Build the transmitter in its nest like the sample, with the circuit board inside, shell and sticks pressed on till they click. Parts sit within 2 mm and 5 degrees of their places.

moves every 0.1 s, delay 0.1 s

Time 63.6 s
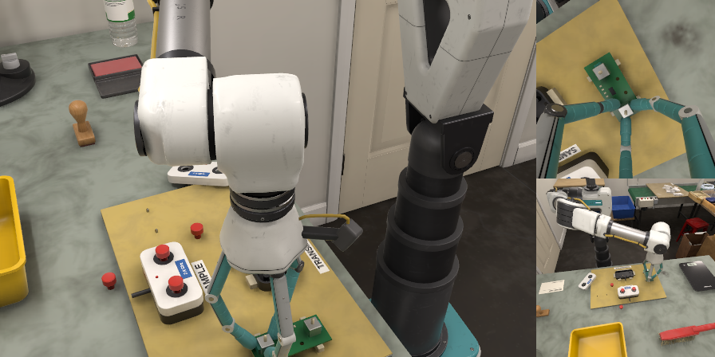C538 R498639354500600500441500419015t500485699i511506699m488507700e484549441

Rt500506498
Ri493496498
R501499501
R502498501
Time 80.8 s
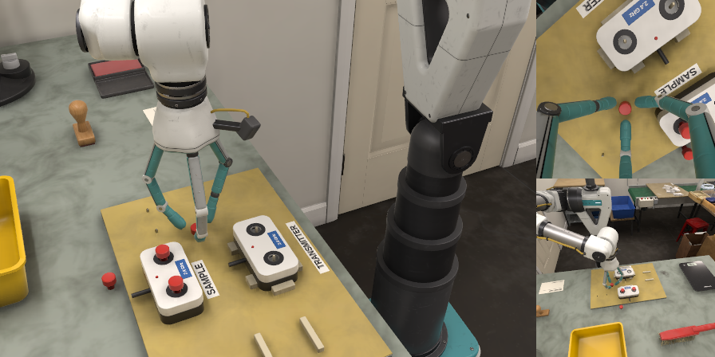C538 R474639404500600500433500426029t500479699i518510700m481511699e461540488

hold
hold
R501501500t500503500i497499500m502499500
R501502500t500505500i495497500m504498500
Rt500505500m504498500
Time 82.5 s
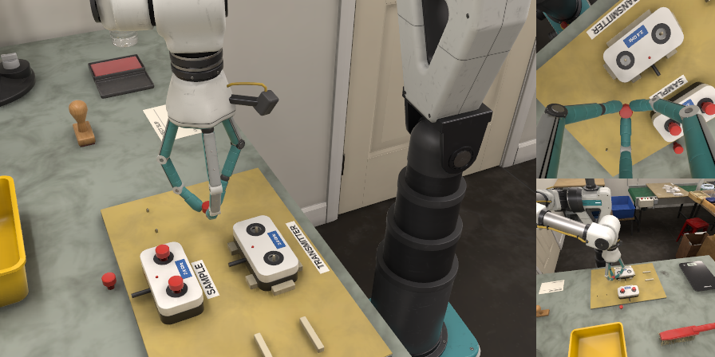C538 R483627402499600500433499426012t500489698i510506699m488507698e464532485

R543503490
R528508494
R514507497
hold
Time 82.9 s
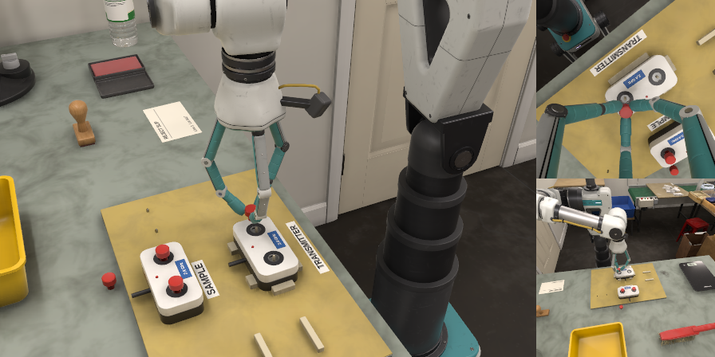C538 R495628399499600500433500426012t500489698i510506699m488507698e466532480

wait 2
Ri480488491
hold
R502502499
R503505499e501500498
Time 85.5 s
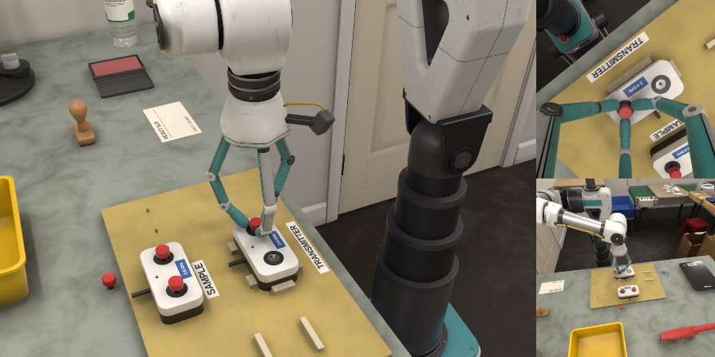C538 R495633399499600499433499426022t500482698i514508698m484509698e466534479

R502481499t500497501i503502501m499501501
R502485500i503502501m499501501
R502491500t500498501m499501501
hold
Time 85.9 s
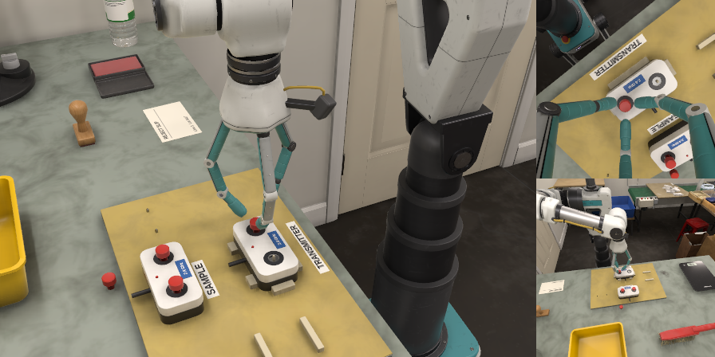C538 R496628399499600499433499426028t500479699i518510699m482510699e466531480

hold
hold
R493493497500506500500t500503500i498499500m503499500
R484488494500514500500t500503499m503498499e502493503
R467487488500528500500t500508498i491494498m510494497
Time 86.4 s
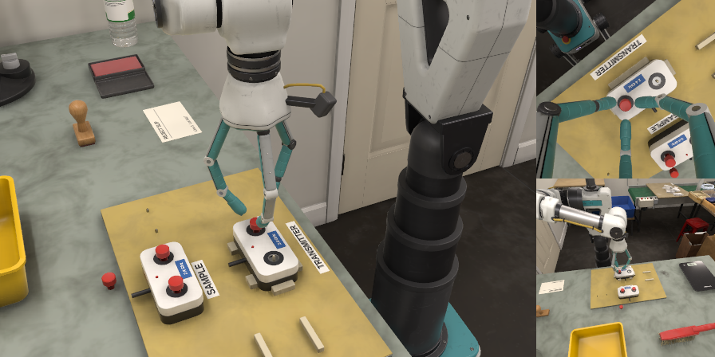C538 R494627399499600499430499428026t500481699i517510699m484510700e466531480

R453491483500540500500t500501500i500499500m501499500
R443497480500548500500t500505499i494496498m507496498
R439501479500551500500t500498501i503502501m496502501
R439505479500551500500t500498501m496502501e501509486
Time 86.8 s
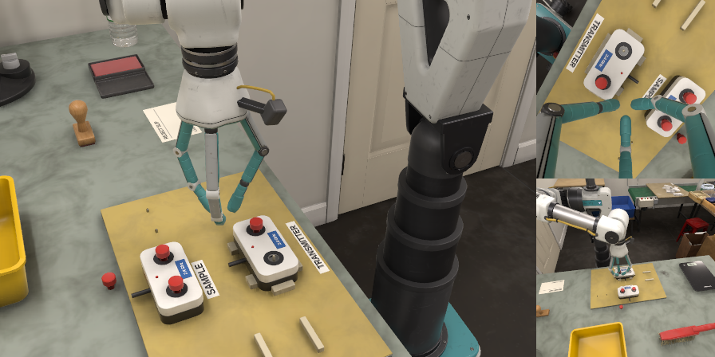C538 R479624394500600500406500466013t500486698i511506698m490506698e467531479

R439507479500551501500m495503502
R439512479500551501500
R442517479500549501500
R454521484500539501500
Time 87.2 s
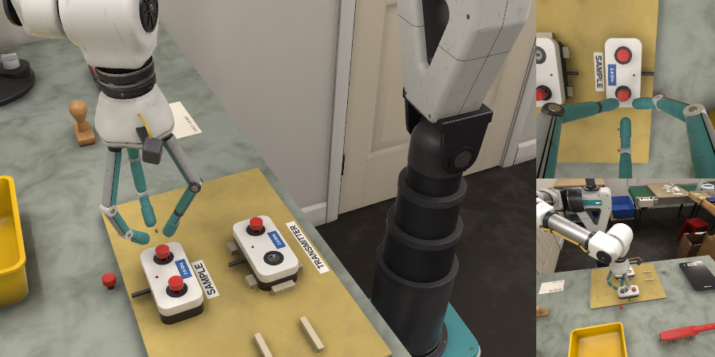C538 R458627387501600501403500525022t500483699i515508699m485509700e467536472

R468520489500527501500
R485514494
R494507497499506501500
hold
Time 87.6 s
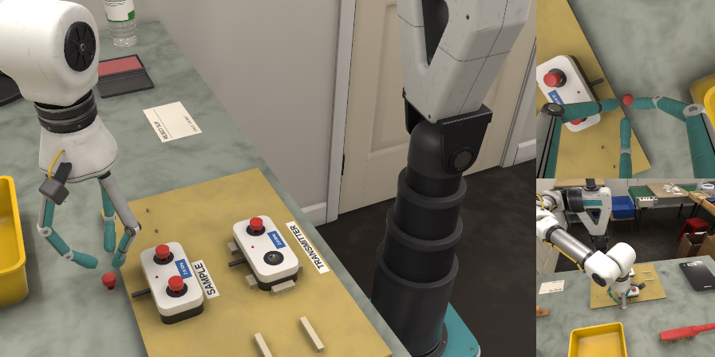C538 R447634383501600501415500553022t500483699i515508699m485509700e467542468

R501499500500500501500
R502499500
hold
R502502500
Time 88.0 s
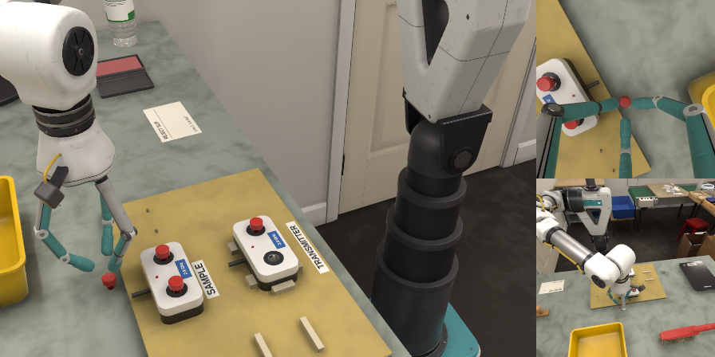C538 R447634383500600501416500554022t500483699i515508699m485509700e467542468

R502508500
R502513501
R502516500
R502514500
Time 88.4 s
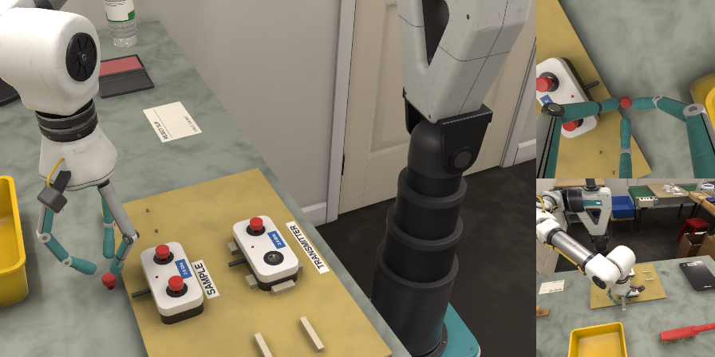C538 R447638383500600501415500553022t500483699i515508699m485509700e467544468

R501511500
R501507500
hold
hold
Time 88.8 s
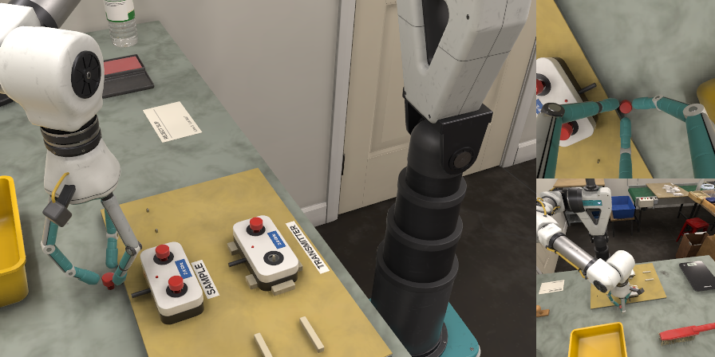C538 R447641383500600501415500553022t500483699i515508699m485509700e466545467

hold
hold
R502501499t500504500i497498500m504498500
R502502499t500504499i495497499m506497498
Rt500501500i499500500m502499500
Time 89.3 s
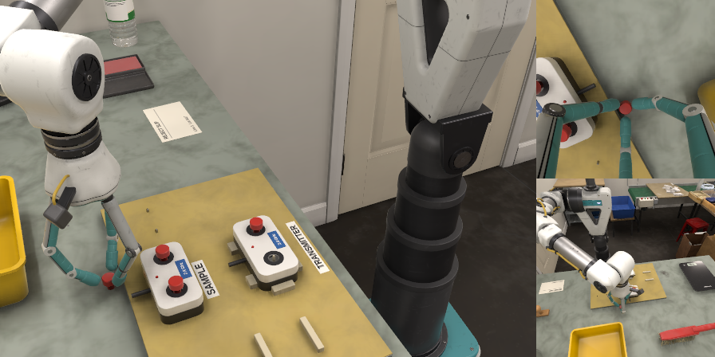C538 R447641383500600501415500553016t500486699i513507699m488507699e466546467

R501501499t500502499i498499499m502498499
Rt500508498i490495497m510494497
Rt500514495i483490493m518490493
Rt500515494i481489492m520489491
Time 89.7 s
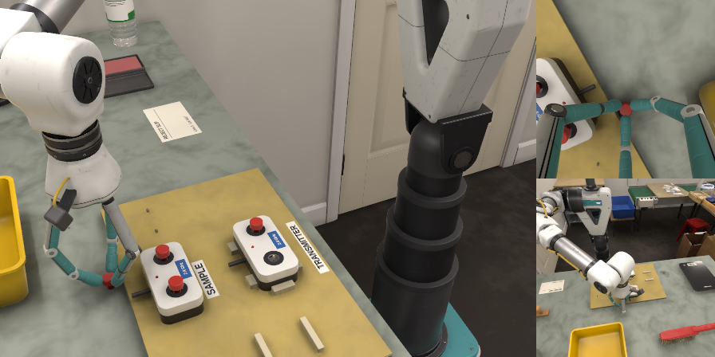C538 R447642383500600501415500553013t500488699i511507698m489506699e466546467

hold
R502494500t500514495
R502483500t500513496m519488492
R509469500i481489492e504481503
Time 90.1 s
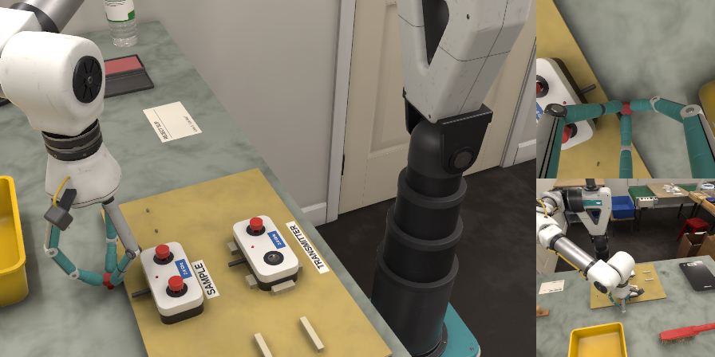C538 R447640383500600501415500553011t500489698i511506698m490506698e466545467

R520457501t500509498i487493495m513491495e506471507
R536454501t500493503i507505504m493505503e509464508
R550460502
R550472502500500500500
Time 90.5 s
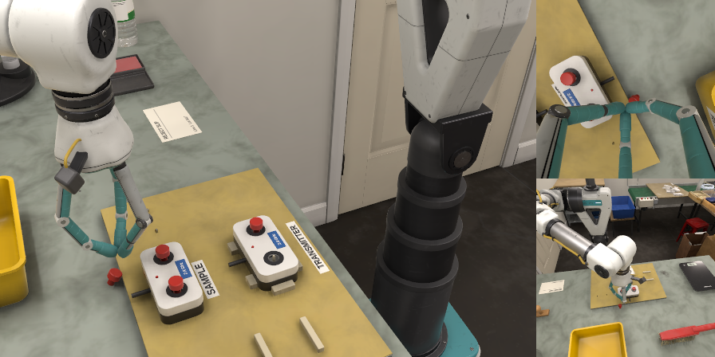C538 R456626384500600500415500553009t500489699i510506699m491505698e469534470

R534485501
hold
hold
hold
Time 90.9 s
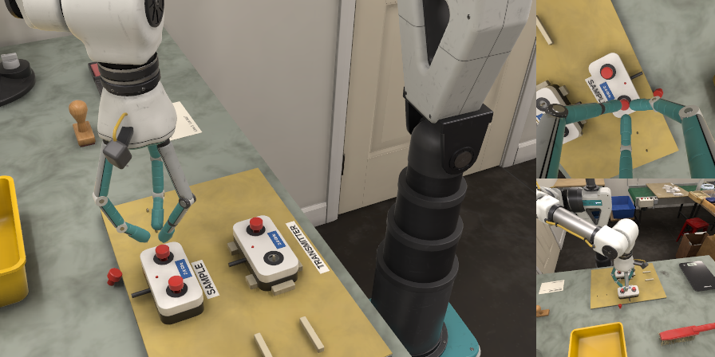C538 R464623384499600500415499553013t500487699i511507700m489507699e470530471

R494503501498501505500t500496500i504502500m496502500
R486508502495502511500t500492500i506504500m493503500
R474517505491504519500
R466525505489505523500
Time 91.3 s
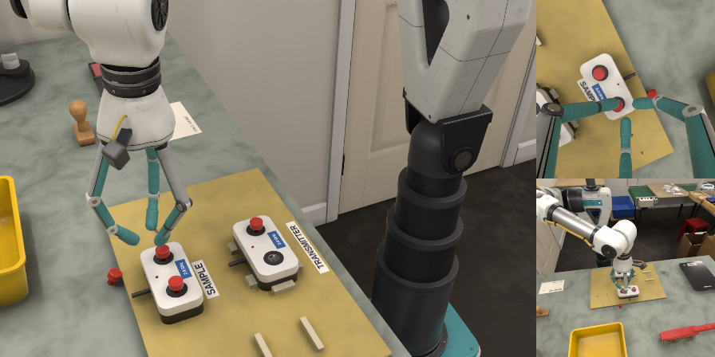C538 R460626384489599496417494555026t500480699i517510700m483509699e470527473

R468527504490504521500i501500500
R475524502492503515500
R487516500
R494507499498501504500
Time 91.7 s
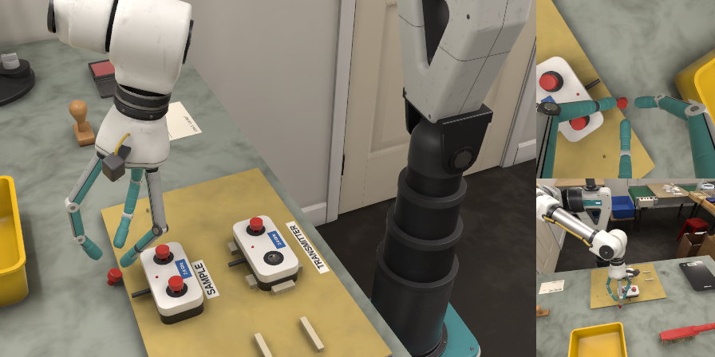C538 R449634385470595487422484560028t500479699i518510700m482510699e471525475

hold
hold
hold
R499507499
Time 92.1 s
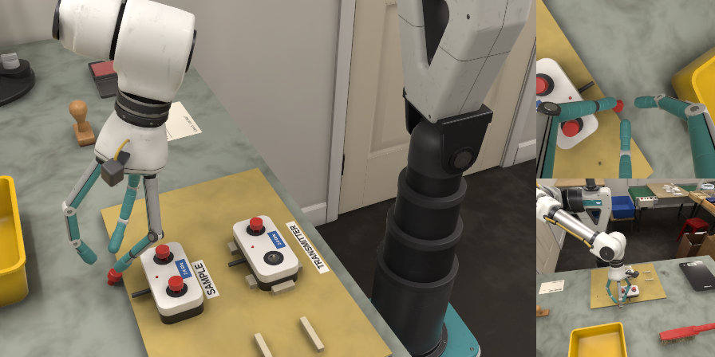C538 R448634385469594486422483560028t500479699i518510700m482510699e471525474

R498514499
R497519499
R498518498
R499511498
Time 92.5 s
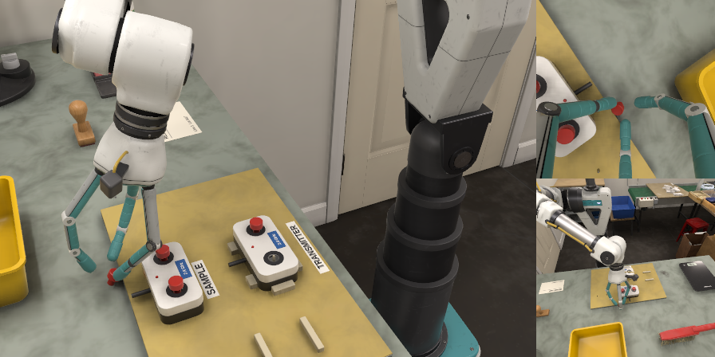C538 R447640385469594487422483560028t500479699i518510700m482510699e470528473

hold
R501501500
hold
hold
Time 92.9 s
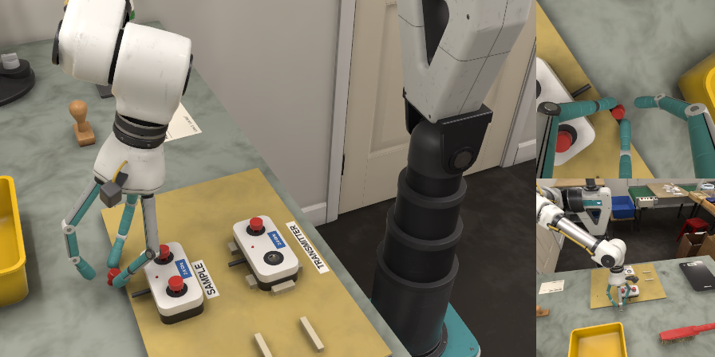C538 R447641385469594486422483560028t500479699i518510700m482510699e470529472

hold
R501501499t500505500i496498500m504498500e502498498
R501502499e501500498
R502502499t500500501i499499500m500501500
Rt500504499i494496498m505497499
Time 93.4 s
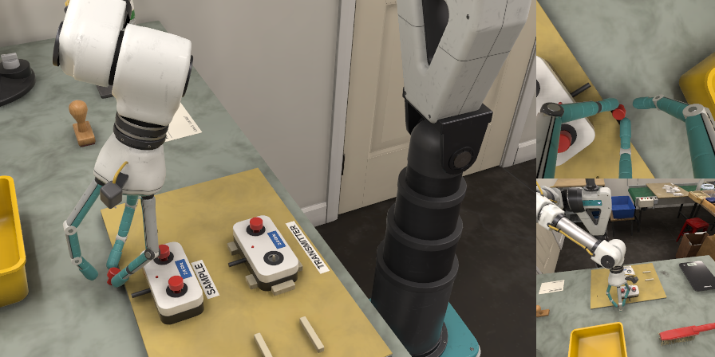C538 R447642385469594486422483560021t500483699i514508700m485509699e471529472

hold
Rm505497499
Rt500504499i497499500m504496499
hold
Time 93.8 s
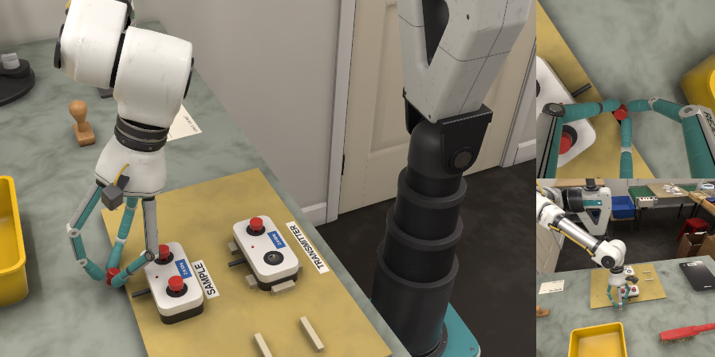C538 R447642384469594486422483560014t500485699i509505698m488509699e471529472

Ri499500500m503496499
Rt500502500i501501500m502496499
R500499498501500498500i503501500m501497499
R498497496504500493500t500501500i503501501
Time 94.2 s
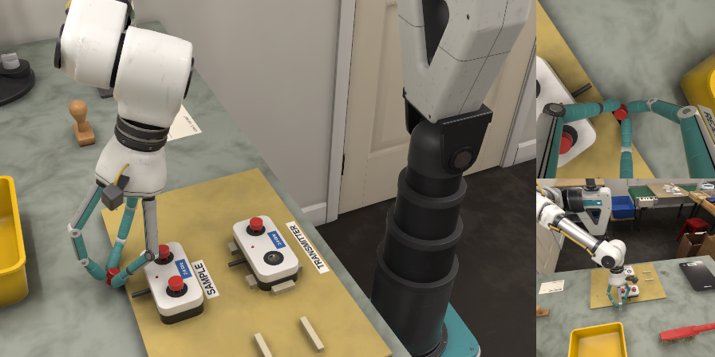C538 R447642384469594486422483560014t500484700i508505698m487508699e470529472

R495497493506500487500i502501501m500498500
R493497491508500483500
R492498489509500481500
R493499488510500480500i501501500
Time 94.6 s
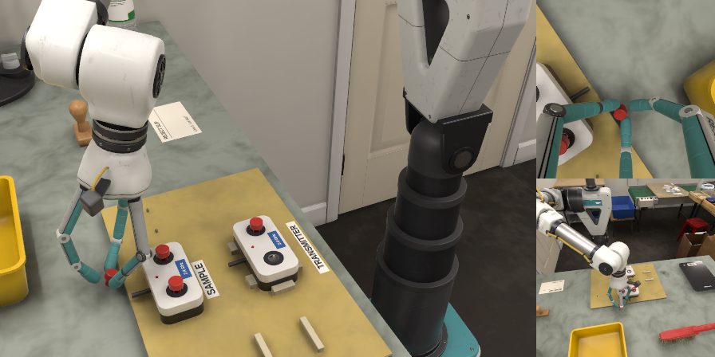C538 R446642383483598493420490559017t500484700i511506699m486508700e468539469

R493500488510500480500
R493502489509500480500t500501499m501499499
R495503491507500484500
R498503494505500489500
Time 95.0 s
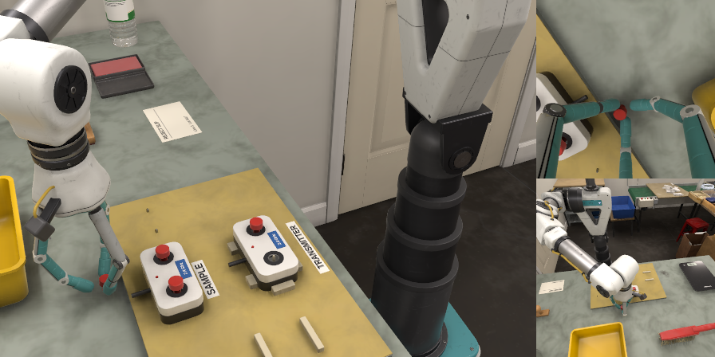C538 R444642380506600505419502559018t500484699i512507699m486509699e470554458

R500502497t500502500i497498499m504496499
R501501499501500498500t500503499i496497498m506496498
Rt500504499
Ri499499500m504496499
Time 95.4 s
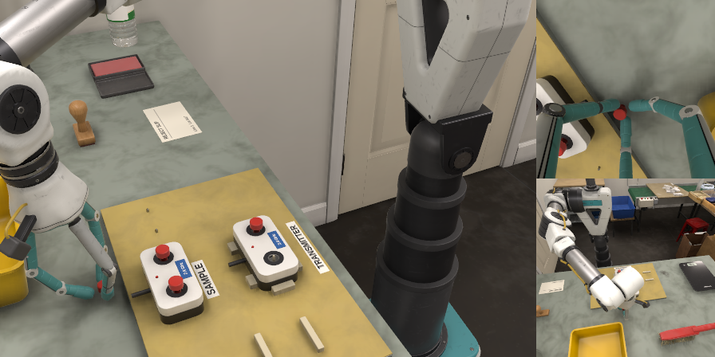C538 R444643379514599508420507559014t500484699i508505698m488508699e472558454

Rm503495499
hold
Rt500502500m502495499
Ri501501500m501496499
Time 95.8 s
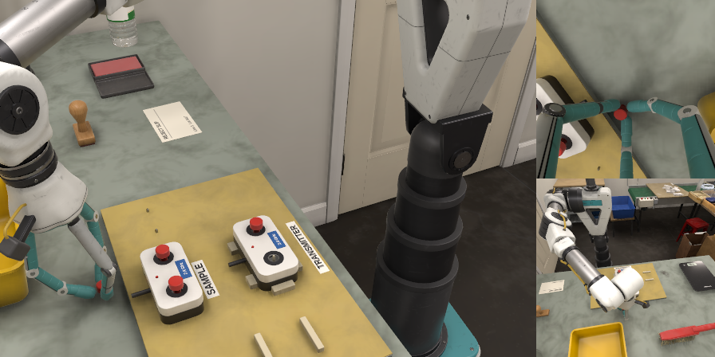C538 R444643379514599508420507559013t500485699i508504698m488509699e472558454

R502499500t500501500i502501501
Rm500498500
Ri502501501
hold
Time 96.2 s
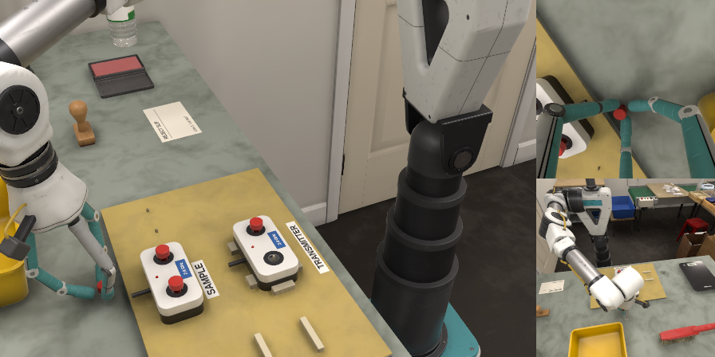C538 R444643379514599508420507559016t500484700i510505699m487508699e472558454

Ri501501500
Rm500498500
hold
Rt500501500m500499500
